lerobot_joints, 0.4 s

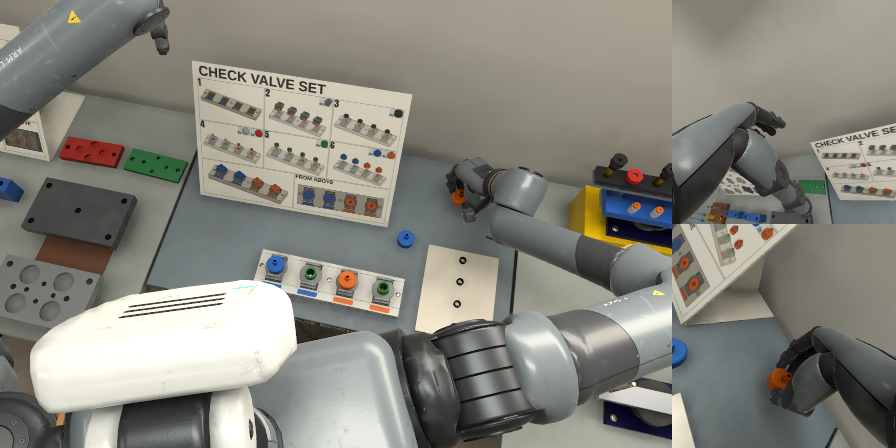R joints 1 85 -46 104 33 -16 48, 474 -440 54, 0 -1 -100, 99 15 0, 26, tips 17 26 123, 26 69 124, 6 68 124, -13 41 59. L joints 84 46 -50 101 62 -97 65, 624 47 506, 0 0 -100, -100 0 0, 96, tips 17 13 122, 29 -106 123, 6 -107 125, -18 -107 121. Torso joints 798. Camera 24 -73 1032, 41 -9 -91, -21 -98 0
{"right_j1.pos": 0.6, "right_j2.pos": 85.1, "right_j3.pos": -45.8, "right_j4.pos": 103.8, "right_j5.pos": 32.9, "right_j6.pos": -15.5, "right_j7.pos": 48.5, "right_grip.pos": 27, "right_thumb_x.pos": 16.8, "right_thumb_y.pos": 26.3, "right_thumb_z.pos": 122.9, "right_index_x.pos": 25.6, "right_index_y.pos": 69.2, "right_index_z.pos": 124.3, "right_middle_x.pos": 5.6, "right_middle_y.pos": 68.5, "right_middle_z.pos": 123.9, "right_ring_x.pos": -13.3, "right_ring_y.pos": 40.7, "right_ring_z.pos": 58.7, "left_j1.pos": 83.8, "left_j2.pos": 45.8, "left_j3.pos": -50.5, "left_j4.pos": 100.5, "left_j5.pos": 61.7, "left_j6.pos": -96.8, "left_j7.pos": 64.6, "left_grip.pos": 100, "left_thumb_x.pos": 16.9, "left_thumb_y.pos": 12.6, "left_thumb_z.pos": 122.0, "left_index_x.pos": 29.1, "left_index_y.pos": -106.0, "left_index_z.pos": 123.5, "left_middle_x.pos": 5.6, "left_middle_y.pos": -106.9, "left_middle_z.pos": 124.6, "left_ring_x.pos": -18.0, "left_ring_y.pos": -107.0, "left_ring_z.pos": 121.0, "t1.pos": 797.6}

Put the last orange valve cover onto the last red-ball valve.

{"right_j1.pos": 4.2, "right_j2.pos": 89.6, "right_j3.pos": -52.9, "right_j4.pos": 114.1, "right_j5.pos": 33.6, "right_j6.pos": -12.2, "right_j7.pos": 38.7, "right_grip.pos": 12, "right_thumb_x.pos": 20.8, "right_thumb_y.pos": 61.1, "right_thumb_z.pos": 109.0, "right_index_x.pos": 24.6, "right_index_y.pos": 51.2, "right_index_z.pos": 118.3, "right_middle_x.pos": 5.6, "right_middle_y.pos": 51.4, "right_middle_z.pos": 116.9, "right_ring_x.pos": -13.3, "right_ring_y.pos": 41.7, "right_ring_z.pos": 57.6, "left_j1.pos": 83.8, "left_j2.pos": 45.8, "left_j3.pos": -50.5, "left_j4.pos": 100.6, "left_j5.pos": 61.7, "left_j6.pos": -96.8, "left_j7.pos": 64.6, "left_grip.pos": 100, "left_thumb_x.pos": 16.9, "left_thumb_y.pos": 12.6, "left_thumb_z.pos": 122.0, "left_index_x.pos": 29.1, "left_index_y.pos": -106.0, "left_index_z.pos": 123.5, "left_middle_x.pos": 5.6, "left_middle_y.pos": -106.9, "left_middle_z.pos": 124.6, "left_ring_x.pos": -18.0, "left_ring_y.pos": -107.0, "left_ring_z.pos": 121.0, "t1.pos": 797.6}
